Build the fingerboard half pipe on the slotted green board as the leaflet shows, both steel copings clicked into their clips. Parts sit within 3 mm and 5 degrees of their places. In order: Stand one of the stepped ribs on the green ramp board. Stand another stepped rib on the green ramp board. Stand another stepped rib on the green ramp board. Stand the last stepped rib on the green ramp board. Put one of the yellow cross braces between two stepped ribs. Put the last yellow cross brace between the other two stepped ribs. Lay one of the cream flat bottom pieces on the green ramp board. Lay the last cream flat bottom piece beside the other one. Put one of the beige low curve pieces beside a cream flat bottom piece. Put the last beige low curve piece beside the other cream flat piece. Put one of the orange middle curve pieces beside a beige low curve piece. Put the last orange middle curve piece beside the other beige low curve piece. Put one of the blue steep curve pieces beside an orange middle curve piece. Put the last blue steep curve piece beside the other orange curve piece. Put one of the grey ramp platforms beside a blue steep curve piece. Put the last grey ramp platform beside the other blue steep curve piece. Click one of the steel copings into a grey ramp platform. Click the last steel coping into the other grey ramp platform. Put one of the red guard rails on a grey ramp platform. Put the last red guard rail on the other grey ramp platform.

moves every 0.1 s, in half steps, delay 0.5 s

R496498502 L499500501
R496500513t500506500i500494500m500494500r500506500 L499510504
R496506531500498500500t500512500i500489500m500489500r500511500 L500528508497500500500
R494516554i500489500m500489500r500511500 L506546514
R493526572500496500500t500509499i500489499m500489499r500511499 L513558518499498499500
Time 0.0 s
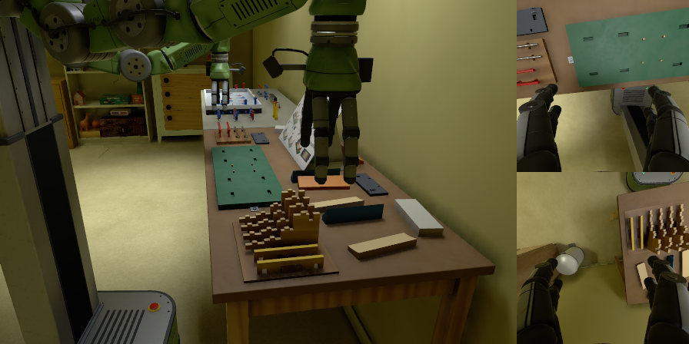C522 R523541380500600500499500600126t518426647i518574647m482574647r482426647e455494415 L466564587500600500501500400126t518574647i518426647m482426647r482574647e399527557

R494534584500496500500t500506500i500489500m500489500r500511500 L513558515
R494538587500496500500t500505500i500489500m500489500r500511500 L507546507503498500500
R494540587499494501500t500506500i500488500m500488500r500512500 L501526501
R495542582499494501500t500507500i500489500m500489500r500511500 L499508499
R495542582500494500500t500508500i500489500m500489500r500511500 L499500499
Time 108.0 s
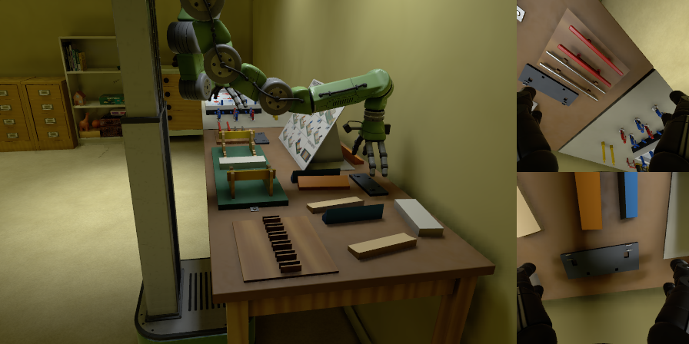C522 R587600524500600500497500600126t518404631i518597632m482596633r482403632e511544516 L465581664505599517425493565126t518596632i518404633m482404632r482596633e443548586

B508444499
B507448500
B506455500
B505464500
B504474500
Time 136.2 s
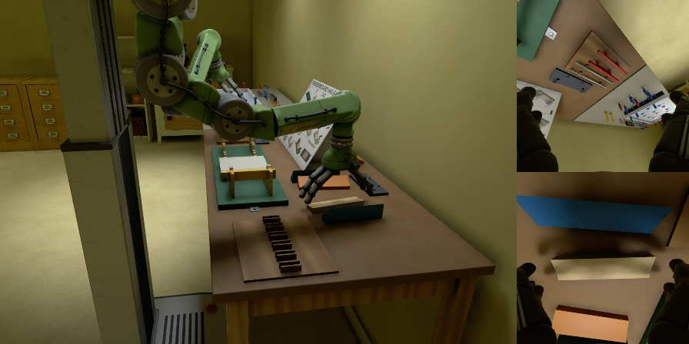C522 R554610487500600500404500470126t518404631i518596633m482596632r482404632e482545459 L463565637514587548423479561126t518596632i518404633m482404632r482596633e437553545

hold
R499500499
hold
Rt500502503i500497502m500497502r500503502
Rt500508507i500491506m500491506r500509506
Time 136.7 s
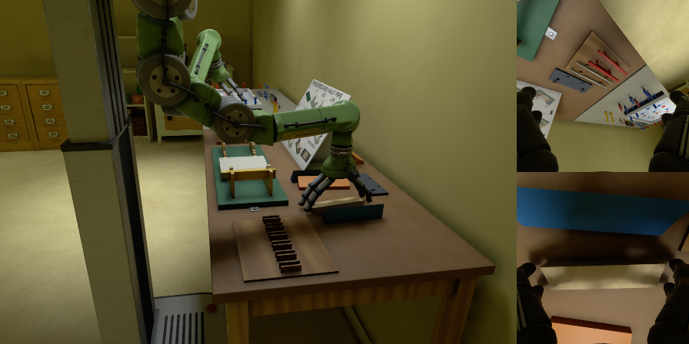C522 R554615487500600500404500470126t518404631i518596633m482596632r482404632e482547459 L463565637514587548423479561126t518596632i518404633m482404632r482596633e437553545

Rt500512509i500488508m500488508r500512508
Rt500514510i500489508m500489508r500511507
Rt500505503i500499500m500489507
Rt500501500i500494503m500496502r500504502
Rt500504501i500488505m500490504r500507503
Rt500507503i500484507m500487505r500512505
Rt500508504i500486507
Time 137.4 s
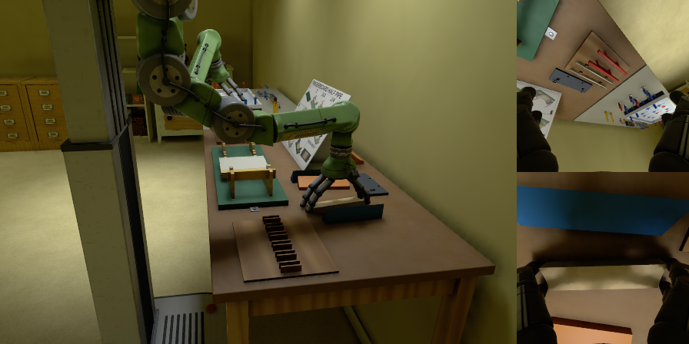C522 R554616487500600500404500470126t518411637i518590637m482590637r482410637e482547459 L463565637514587548423479561126t518596632i518404633m482404632r482596633e437553545

hold
Ri500488506m500489505
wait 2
R499490499
R497476500501494499500
R492448512500474497500
R483428525499450499500 L497498497
R472428545499434499500
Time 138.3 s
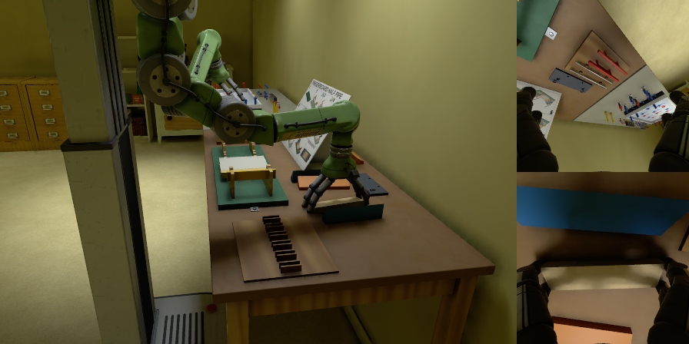C522 R554615487500600500404500470126t518413638i518587638m482586639r482413639e483547459 L463565637514587548423479561126t518596632i518404633m482404632r482596633e437553545

R460440561500428500500
R451450571500426500500
R445456577499424499500
R442462580499424499500
R438466582499424499500
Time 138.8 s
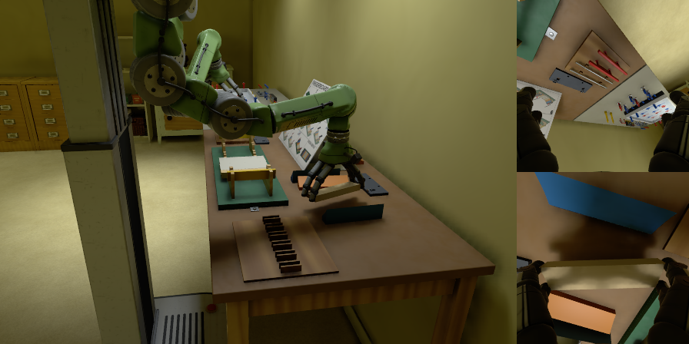C522 R552604491501600500415501447126t518413638i518587638m482586639r482413639e481544460 L463565636514587548423479561126t518596632i518404633m482404632r482596633e437553544

R433472582499424499500
R430474582499424499500
R428478584499426501500
R428482584499426501500
R427486582499424501500
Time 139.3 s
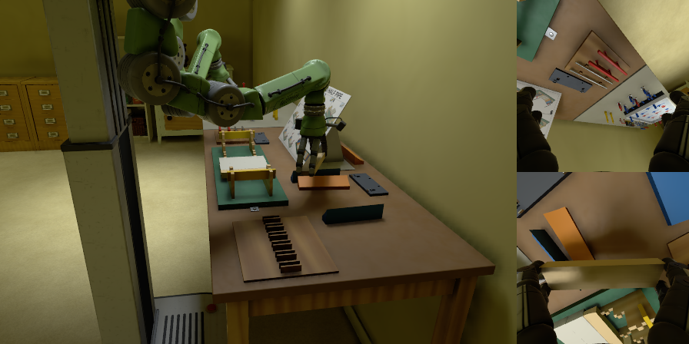C522 R538592511503600499470500405126t518413638i518587638m482586639r482413639e476539465 L463565637514587548423479561126t518596632i518404633m482404632r482596633e437553544

R423490581499424504500
R421494580499424504500
R423502578502426504500
R422510575502426504500
R424516574502424504500
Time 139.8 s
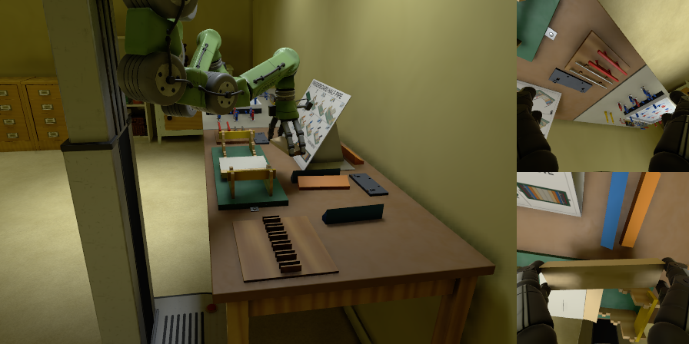C522 R519586535504600499540498408126t518413638i518587638m482586639r482413639e471534473 L463565637514587548423479561126t518596632i518404633m482404632r482596633e437553544

R425528570502424504500
R430538561503428503500t500508504i500487506m500490505
R447550546503438503500
R464556530501450501500
R482546513503472500500
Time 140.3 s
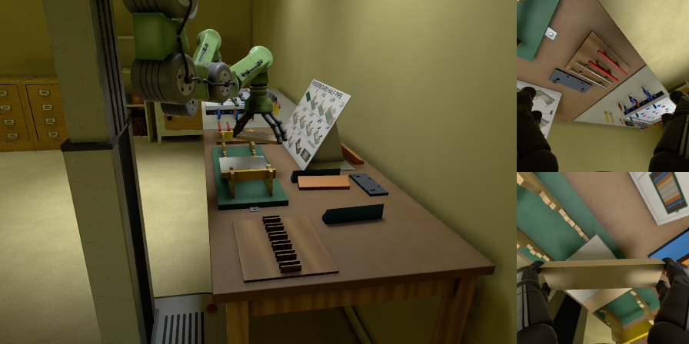C522 R498587556501600499591498458126t518413638i518587638m482586639r482413639e468530485 L463565637514587548423479561126t518596632i518404633m482404632r482596633e437553544

R494528503 L500498497
R500512497
R501502496501500501500
hold
hold
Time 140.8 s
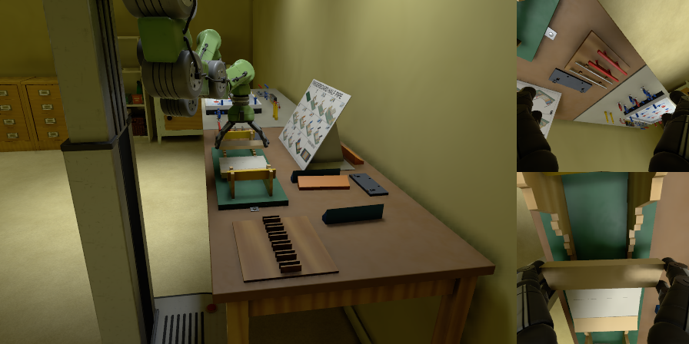C522 R484599570500600498599500514126t518413638i518587638m482587639r482413639e465530496 L463565637514587548423479561126t518596632i518404633m482404632r482596633e437553544

R500510497
R500518497501502499500
R501516496
R500510494
R498504493
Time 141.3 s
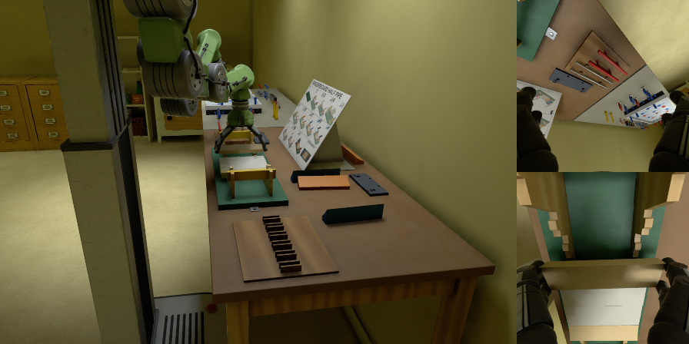C522 R484602570499600500599501516126t518413638i518587638m482587639r482413639e464531496 L463565637514587548423479561126t518596632i518404633m482404632r482596633e437553544

R500502492
R500502494
R500502497
R499504499
R497504500
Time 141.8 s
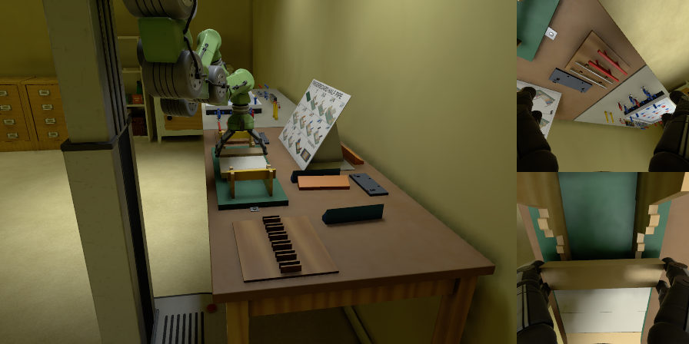C522 R484606569500600500599500515126t518413638i518587638m482587639r482413639e464533495 L463565637514587548423479561126t518596632i518404633m482404632r482596633e437553544

R494502500
R491502498
R490502496
R490502496
hold
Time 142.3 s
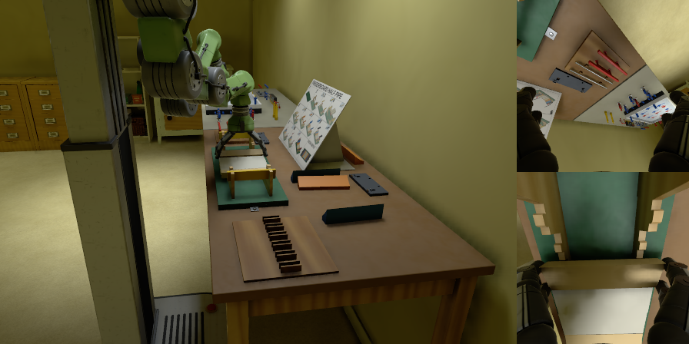C522 R484607569500600500599500515126t518413638i518587638m482587639r482413639e464533495 L463565637514587548423479561126t518596632i518404633m482404632r482596633e437553544

R497502497
R501502499
R504502498
R504502498
R504502498
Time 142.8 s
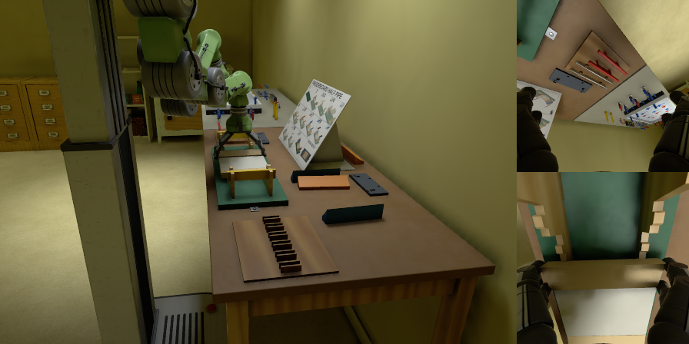C522 R483607569500600500599500515126t518413638i518588638m482587638r482414639e464534494 L463565637514587548423479561126t518596632i518404633m482404632r482596633e437553544

hold
hold
hold
Rt500504502i500493504m500495503r500505503
R499498499t500499500i500500501m500500501r500500501
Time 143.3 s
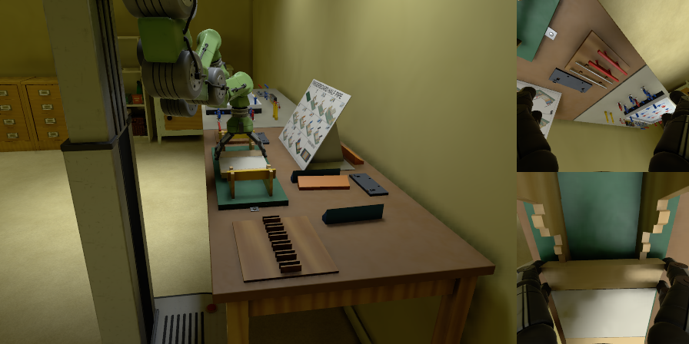C522 R483608569500600500599500515126t518413638i518588638m482587639r482414639e464534495 L463565637514587548423479561126t518596632i518404633m482404632r482596633e437553544

Rt500499499i500501499m500501499r500499499
Rt500499499i500501499m500501499r500499499
R500498497t500498498i500502498m500502498r500498498
R500496497t500497498i500503498m500503498r500497498
R499488499t500493495i500507496m500508495r500493496
R499478499i500505497r500493496
R499466499
R499456499i500501499
R500450497r500499499
R498450496
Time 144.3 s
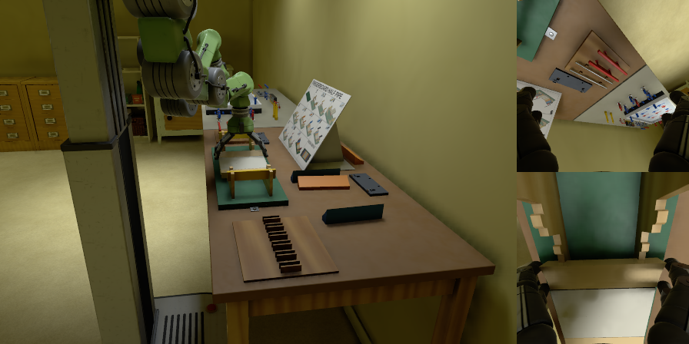C522 R484608569500600500599500515126t518410636i518591636m482590637r482411637e464534495 L463565637514587548423479561126t518596632i518404633m482404632r482596633e437553544

R499468499
R499488499
hold
hold
R518490481499512501500t500505504i500497502m500498501r500503502
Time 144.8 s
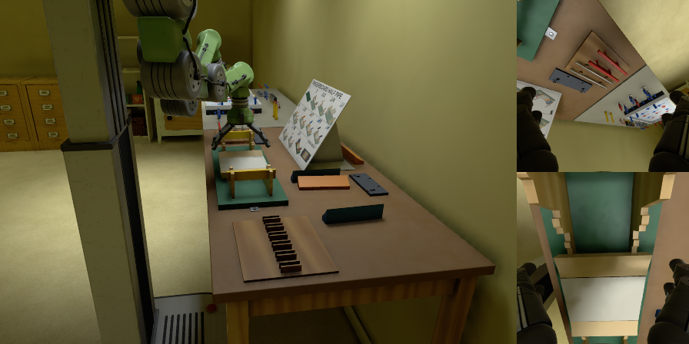C522 R484598569500600501599500515126t518404632i518596633m482597633r482404633e464531494 L463565637514587548423479561126t518596632i518404633m482404632r482596633e437553544

R541480461497528503500t500510508i500491506m500492505r500508506
R567474445497548503500t500514510i500488508m500489507r500512508
R589474433496564502500t500513509i500489508m500489507
R603474429497572500500t500513507i500489507m500490506r500509505
R609476432496576499500t500510505i500487507m500488507r500511506
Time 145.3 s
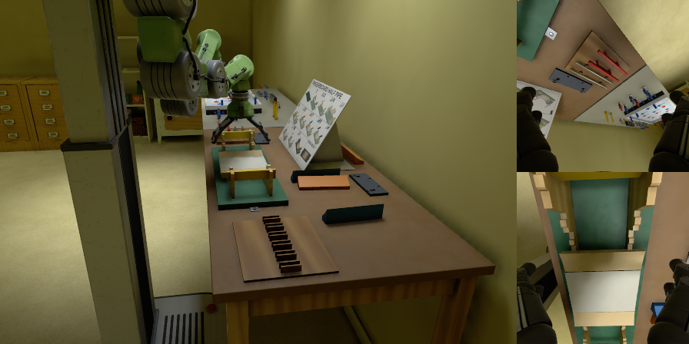C522 R484594569500600500599500515126t518404632i518596633m482597633r482404633e464529494 L463565637514587548423479561126t518596632i518404633m482404632r482596633e437553544

R613480436499578499500t500508503i500486505m500488506r500512506
R615484437503576500500t500505501i500488503m500489505r500511505
R615490437507572501500t500504500i500490501m500490502r500510502
R613492436512570505500t500503500i500489500m500490501r500510501
R612496432514566505500t500503500i500488500m500487500r500513500
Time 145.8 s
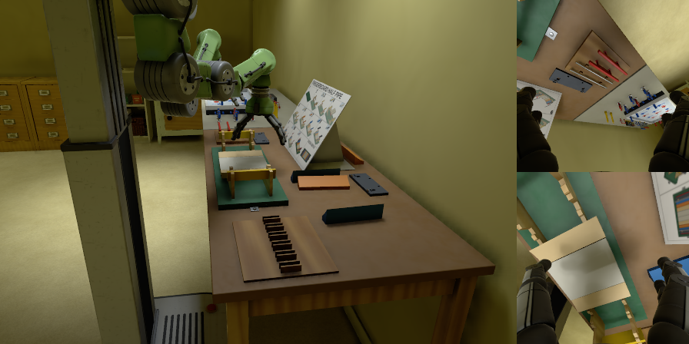C522 R503588555498600499595502468126t518421644i518583641m482585640r482416640e471529486 L463565637514587548423479561126t518596632i518404633m482404632r482596633e437553544

R610500430516560504500t500505500i500488500m500488500r500512500
R602504431514554502500t500510500i500488500m500488500r500512500
R591506434510546501500t500510500i500488500m500488500r500512500
R569506446506532500500t500509500i500488500m500488500r500512500
R545506463503516500500t500508500i500488500m500488500r500512500
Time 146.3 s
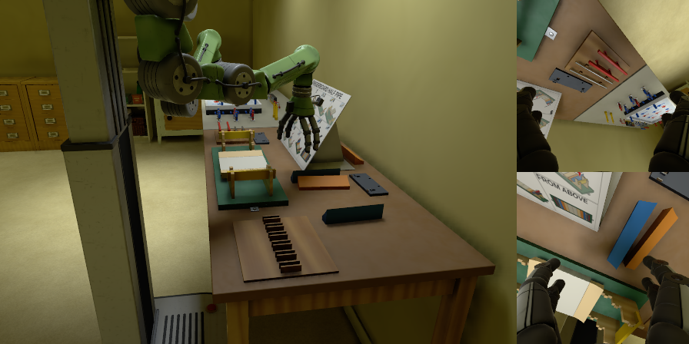C522 R534584538495600506552507415118t518431646i518565647m482568647r482432647e483530479 L463565637514587548423479561126t518596632i518404633m482404632r482596633e437553544

R520504481501506499500t500509500i500488500m500488500r500512500
R504502493t500509500i500489500m500488500r500512500
Rt500510500i500495500m500490500r500510500
Rt500510500i500496500m500495500r500505500
R499498499t500510500m500496500r500504500
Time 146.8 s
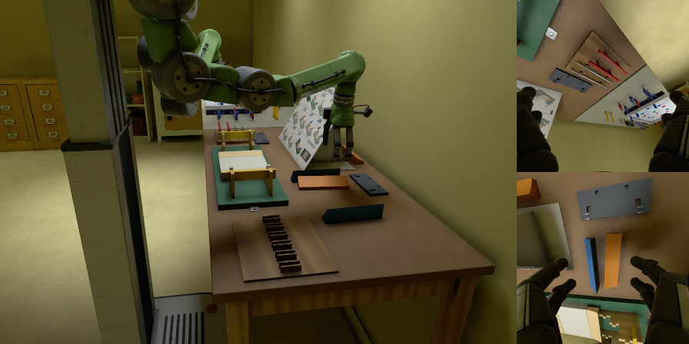C522 R560586521498598519508519402088t518443647i518546646m482549647r482451647e495532472 L463565637514587548423479561126t518596632i518404633m482404632r482596633e437553544

Ri500499500m500499500r500501500
Rt500503500i500493499m500492499r500508499
R499504499t500503500i500499500m500499500r500501500 L499502499
R499516499i500498500m500498500r500502500e501512501 L497516497e500516500
R499532499t500507499i500495499m500495499r500505499e501530501 L497534497e501536501
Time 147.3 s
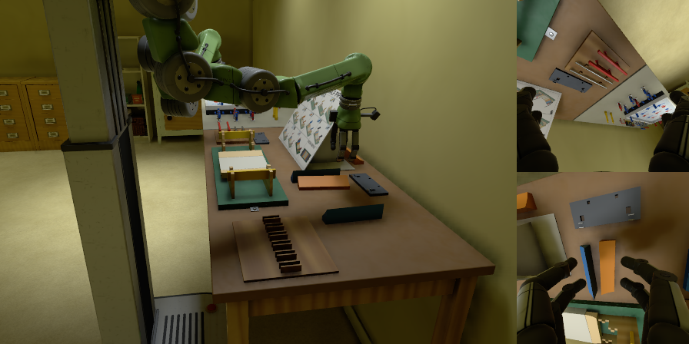C522 R563586519499598519505519402061t518457647i518534647m482534647r482466647e496532471 L463565637514587548423479561126t518596632i518404633m482404632r482596633e437553544

R499544499t500503500i500502500m500502500r500498500e500544500 L499544499e501546501
R499548499e500546500 L500548500e500546500
R499546499e500544500 L500546497e500544500
R497536497e501542501 L498536496e502542504
R497518497e501526501 L497518497e502526504
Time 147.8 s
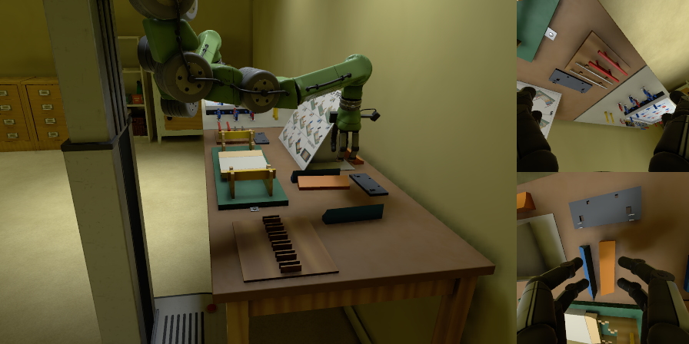C522 R563588519499598519505519402050t518465647i518530646m482530646r482470646e496533471 L463567637514587548423479561126t518596632i518404633m482404632r482596633e437554544

hold
hold
hold
hold
R499502499
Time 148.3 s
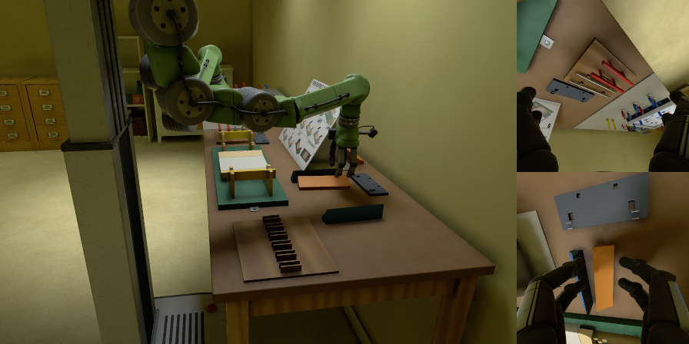C522 R563601519499598519505519402048t518468647i518532646m482532646r482468646e496545471 L463579636514587548423479561126t518596632i518404633m482404632r482596633e437567544

R496514499
R493526502499500499500
R493534502
R497538503
R497534503
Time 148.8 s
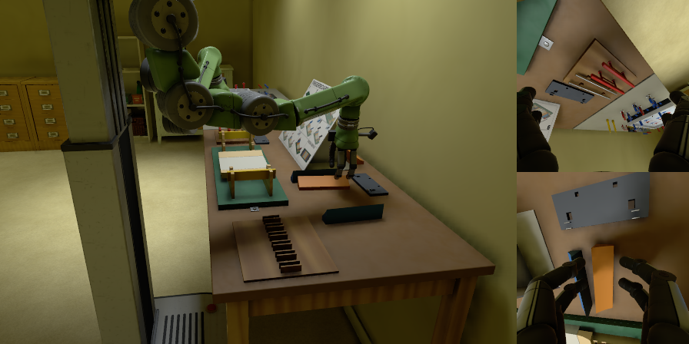C522 R563601519499598519505519402049t518468647i518532646m482532646r482468646e496546471 L463580637514587548423479561126t518596632i518404633m482404632r482596633e437568544

R497524503
R499514501
R499508499
R499502499
hold
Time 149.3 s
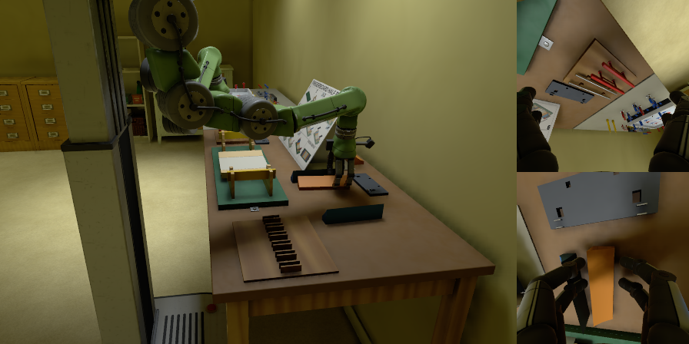C522 R562608520499598518505518402049t518468647i518532646m482532646r482468646e495548471 L463580637514587548423479561126t518596632i518404633m482404632r482596633e437568544

hold
Rt500503500i500498500m500498500r500502500
Rt500509500i500492500m500492500r500508500
Rt500512500i500489500m500489500r500512500
Rt500505500i500489500m500489500r500511500
Ri500501500m500500501r500505500
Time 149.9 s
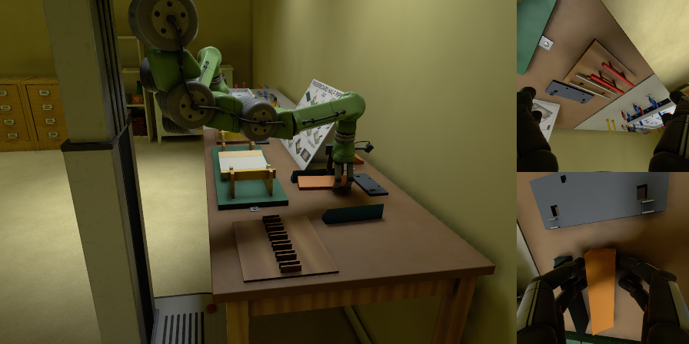C522 R562612520499598518505518402049t518468647i518532646m482532646r482468646e495549472 L463580637514587548423479561126t518596632i518404633m482404632r482596633e437568544

Rt500505499i500495499m500496499r500504499
Rt500510497i500490497m500491497r500510496
Rt500513496i500484495m500485495r500515495
Rt500511496r500515495
hold
hold
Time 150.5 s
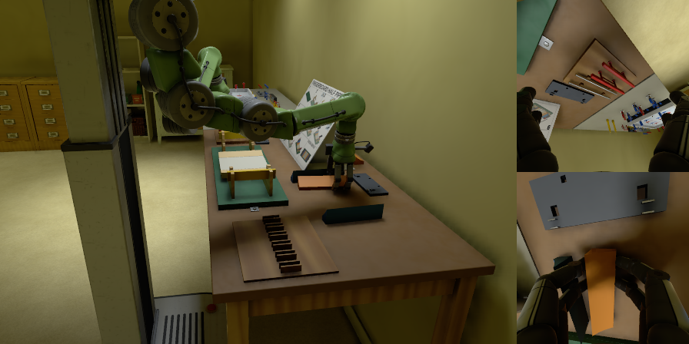C522 R562612520499598518505518402035t518474647i518525647m482525647r482475647e495549472 L463580637514587548423479561126t518596632i518404633m482404632r482596633e437568544

R500486497
R498472490500504500500
R498452455501520499500
R495442420500540500500
R493450410499562499500
R491466418496576499500
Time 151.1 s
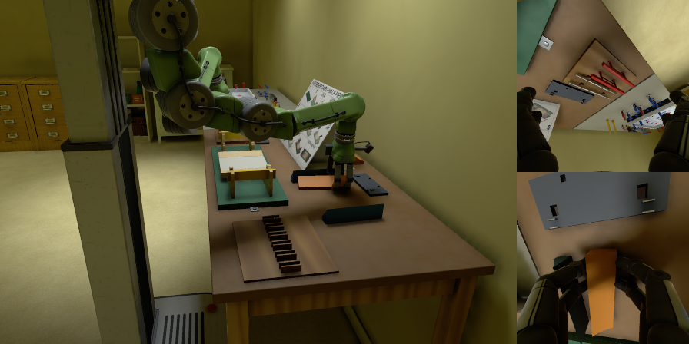C522 R562612520499598518505518402033t518477646i518525646m482525646r482476646e495550472 L463580637514587548423479561126t518596632i518404633m482404632r482596633e437568544

R489482435496582499500
R489494449497582497500
R486508462499582499500
R483516471503582500500
R482526478506582500500
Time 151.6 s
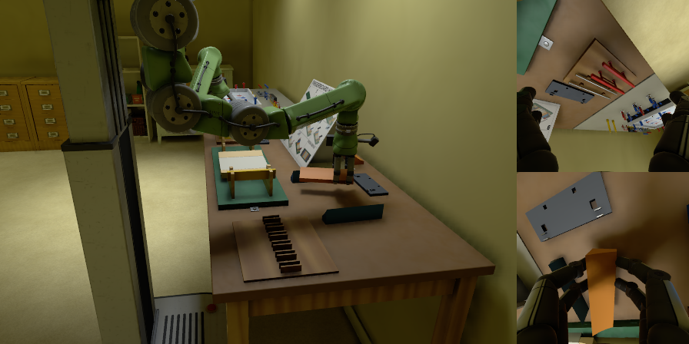C522 R562601507505598518478518404033t518477646i518525646m482525646r482476646e489551464 L463580637514587548423479561126t518596632i518404633m482404632r482596633e437568544

R484532482506578500500
R485540486503564500500
R488544492501548501500
R491536495500526500500
R497524497500508500500
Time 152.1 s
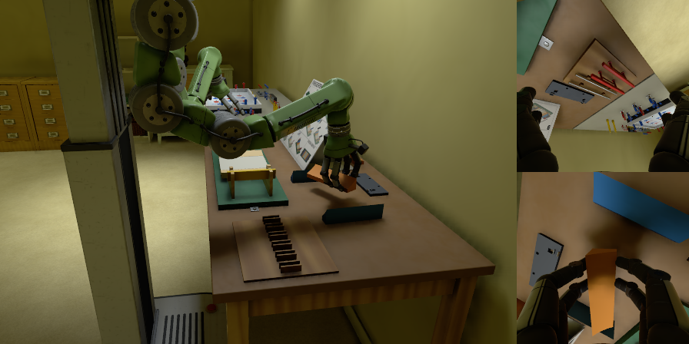C522 R559601494517598508418518446033t518477646i518525646m482525646r482476646e479557459 L463580637514587548423479561126t518596632i518404633m482404632r482596633e437568544

hold
hold
R499504499
hold
Rt500508498i500489497m500489497r500511497 L504498498
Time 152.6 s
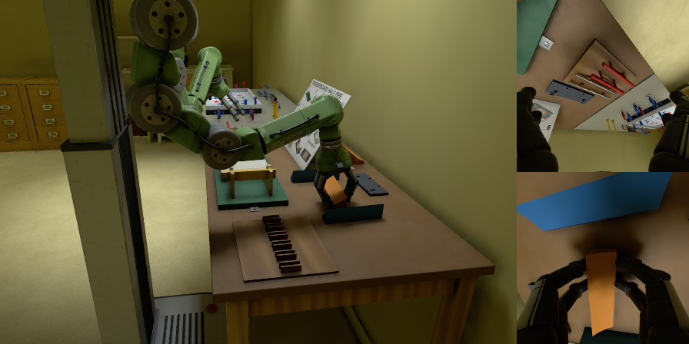C522 R556612491519598501402519494033t518477646i518525646m482525646r482476646e475562458 L463580637514587548423479561126t518596632i518404633m482404632r482596633e437568544

Rt500503499i500496499m500496499r500504499 L527502503
R499502499t500499500i500501500m500501500r500499500 L557506506
Rt500499500r500499500 L589512503
Rt500499500i500502500m500502500r500499500 L613520495
Rt500498500i500503501m500503501r500498500 L622524479
R496500499t500494500i500507501m500507501r500495500 L622524462
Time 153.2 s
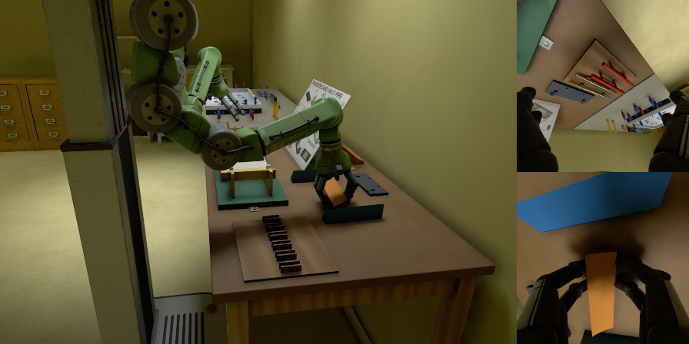C522 R556613491519598501402519495033t518477646i518525646m482525646r482476646e475563458 L463580637514587548423479561126t518596632i518404633m482404632r482596633e437568545

R496492499t500491500i500511501m500511501r500491500 L614522439
R493480499t500493500i500513501m500513501r500494500 L603520421
R493464499t500497500i500507500m500508500 L582518402
R491452492i500500499m500501500 L565512385
R493436458501506499500i500497500m500497500 L544506375
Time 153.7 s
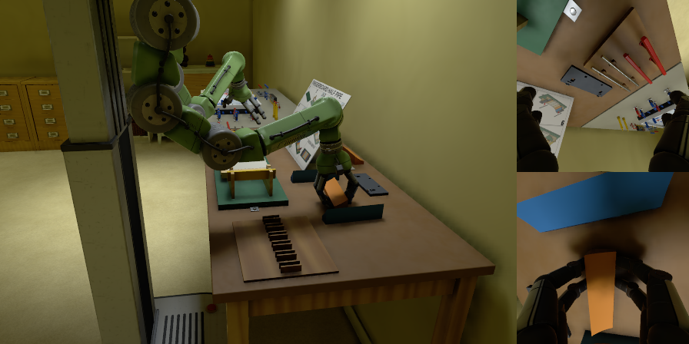C522 R556613491519598501402519495037t518474647i518526646m482526646r482473647e475563458 L488584636513587548423478560126t518596632i518404633m482404632r482596633e441568551

R497426418503514497500 L530502370e484502482
R502432388503524500500 L517498369
R505448374503534500500 L509496372497500500500
R504462368504542498500 L504496381496494502500
R503470364504548496500 L501494390493488502500
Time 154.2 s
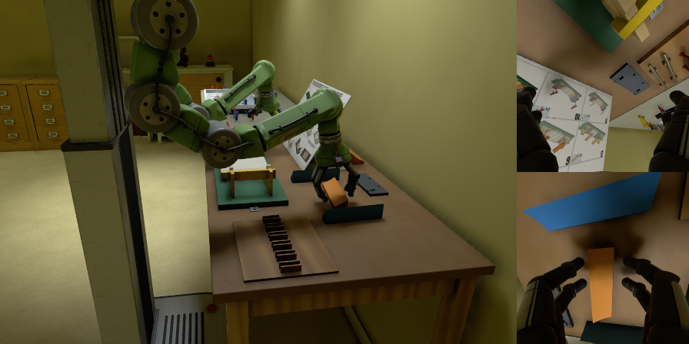C522 R555606490519598501402519494056t518466647i518537646m482537647r482466647e474561458 L514590613513586549423478560126t518596632i518404633m482404632r482596633e444568549

R497474361504548490500 L499492407489476503500
R493476363501544484500 L497492421485466502500
R492478370499536483500 L495490425479458497500
R491480383498528487500 L494488421474450490500
R492486408498520493500 L492486417471442479500
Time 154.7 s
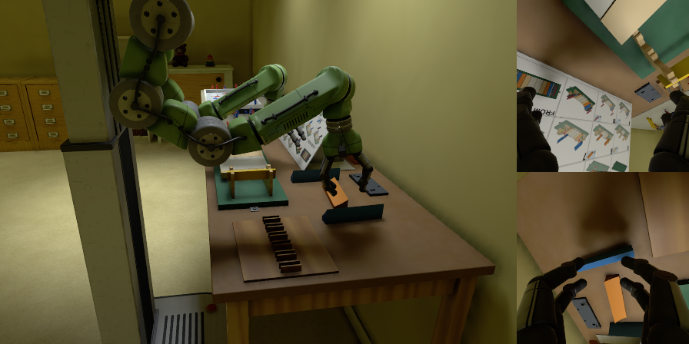C522 R555590462521598500404521520053t518466647i518535647m482535647r482466647e471557451 L519590579513586549422478559126t518596632i518404633m482404632r482596633e440566545

R496490434498512496500e501492490 L491486418466438469500e492476500
R497496465 L490488423463438460500e461496507
R497498489 L490488425463440458500
L490488428463438463500
L491488430462436470500e466506510
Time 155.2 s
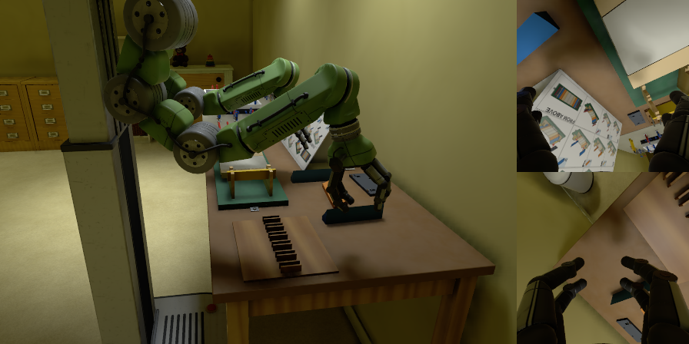C522 R555584427532595493421530553053t518466647i518535647m482534647r482466647e467559445 L519588556501593538406487533126t518596632i518404633m482404632r482596633e446553544

L496486434457434482500e483510506
L497486438453436495500e496504502
L498488443451436503500e501500499
L498490449449438508500e500500500
L498490455451436506500e490500502
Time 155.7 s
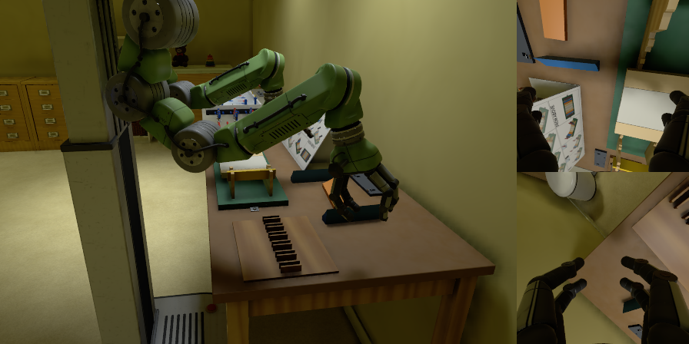C522 R554583417533594491424532556053t518466647i518535647m482534647r482466647e467557443 L517585535517597515404519481126t518596632i518404633m482404632r482596633e436550546

Re500498500 L498490458456434503500e478506507
L497492465466436496500
L497494470474438490500
L498496479485450486500
L497498489494466489500
